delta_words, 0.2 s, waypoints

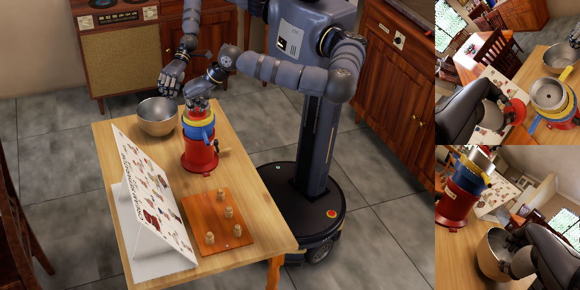R -179 1101 1559, -19 90 -40, -38 -44 -81, 24, tips 15 27 124, 21 66 125, 4 66 125, -12 67 122, -27 69 109. L -68 925 1236, 0 100 0, 100 0 -8, 2, tips 15 -35 124, 16 -59 125, 6 -45 62, -10 -42 56, -22 -42 51. Base. Camera 1228, 0 66 75, 100 0 0

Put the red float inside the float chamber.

R right 0 close 1t500499500i500500500m500499499r500500500l500500500 L left 1 up 7 away 54 tipaway 0 close 2t501489497i501510497m500500500r500501500l501501500 B500500500
